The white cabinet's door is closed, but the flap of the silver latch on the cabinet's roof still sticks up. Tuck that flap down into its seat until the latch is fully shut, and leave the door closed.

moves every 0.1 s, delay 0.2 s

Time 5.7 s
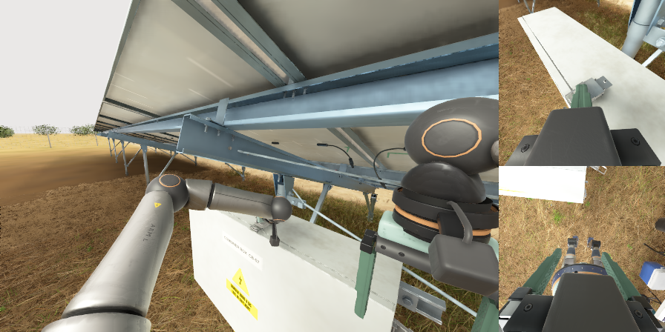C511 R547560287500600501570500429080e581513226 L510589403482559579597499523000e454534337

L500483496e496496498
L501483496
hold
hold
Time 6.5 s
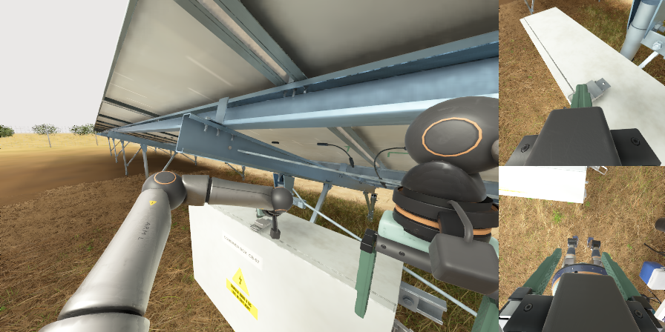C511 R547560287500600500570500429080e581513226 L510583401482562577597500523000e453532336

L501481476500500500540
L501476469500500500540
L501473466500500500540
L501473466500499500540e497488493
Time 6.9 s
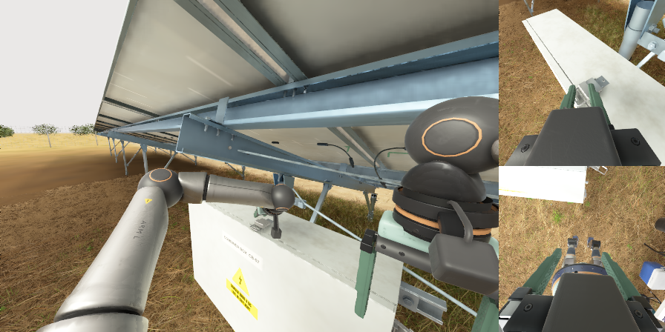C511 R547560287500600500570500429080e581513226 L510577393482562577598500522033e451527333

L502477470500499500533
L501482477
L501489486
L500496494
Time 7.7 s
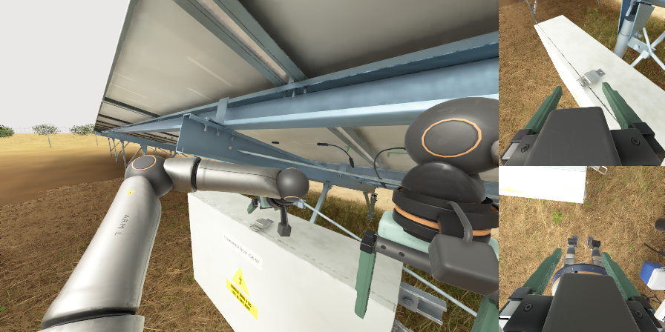C511 R547560287500600500570500429080e581513226 L511564377482561577597500523080e450522330

hold
hold
hold
hold
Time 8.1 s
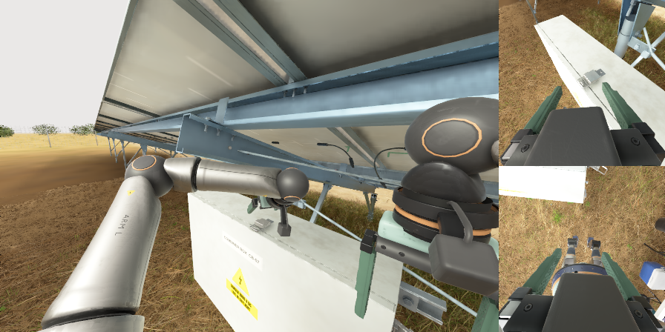C511 R547560287500600500570500429080e581513226 L511564377482561577597500523080e450522330

hold
hold
hold
hold
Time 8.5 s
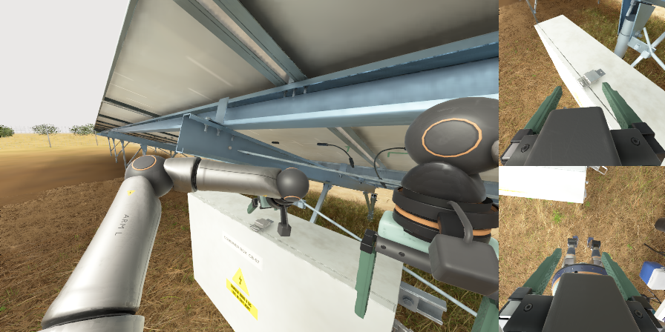C511 R547560287500600500570500429080e581513226 L511564377482561577597500523080e450522330

done
